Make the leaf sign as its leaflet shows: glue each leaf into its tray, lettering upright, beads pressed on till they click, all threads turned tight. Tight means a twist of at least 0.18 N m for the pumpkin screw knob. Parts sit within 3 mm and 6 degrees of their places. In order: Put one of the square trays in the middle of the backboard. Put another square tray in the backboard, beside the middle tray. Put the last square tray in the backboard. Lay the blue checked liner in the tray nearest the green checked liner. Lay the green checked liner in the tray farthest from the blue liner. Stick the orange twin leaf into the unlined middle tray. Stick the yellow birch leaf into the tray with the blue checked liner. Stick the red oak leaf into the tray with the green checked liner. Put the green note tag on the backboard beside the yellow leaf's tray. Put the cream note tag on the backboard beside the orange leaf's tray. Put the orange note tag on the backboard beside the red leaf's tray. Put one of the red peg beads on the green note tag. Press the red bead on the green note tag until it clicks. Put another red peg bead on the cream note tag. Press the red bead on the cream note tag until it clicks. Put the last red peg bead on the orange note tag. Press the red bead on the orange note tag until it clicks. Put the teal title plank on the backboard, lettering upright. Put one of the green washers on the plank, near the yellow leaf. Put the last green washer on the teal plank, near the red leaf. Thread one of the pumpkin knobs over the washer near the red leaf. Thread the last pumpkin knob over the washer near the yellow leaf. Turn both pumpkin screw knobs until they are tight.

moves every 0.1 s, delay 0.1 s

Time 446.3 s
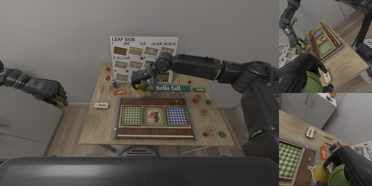C556 R505623338500600495404501528026t515515624i515567625m507545564r490543556l478541552e599565303 L412605307500600500400500500019t515477624i515430625m506456575r490460566l479461560e367548240 E500556

R545500473500493500500
R545499473500493500500
R546500472499493499500
R546500473499493499500
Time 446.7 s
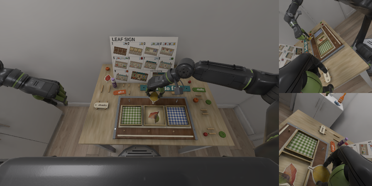C556 R524624326500600495402501518026t515515624i515567625m507545564r490543556l478541552e615565289 L412605307500600500400500500019t515477624i515430625m506456575r490460566l479461560e366548240 E500556

R545500473499493500500
R545502473499493500500
R543505475500493500500e521491463
R534515479500494500500
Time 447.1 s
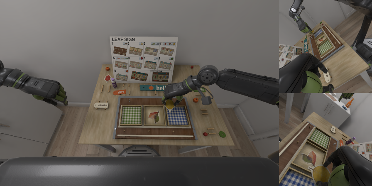C556 R544624315501600495400502508026t515515624i515567625m507545564r490543556l478541552e627562271 L412605307500600500400500500019t515477624i515430625m506456575r490460566l479461560e366548240 E500556

R524525486499496500500
R513530492
R505529498
R501524500
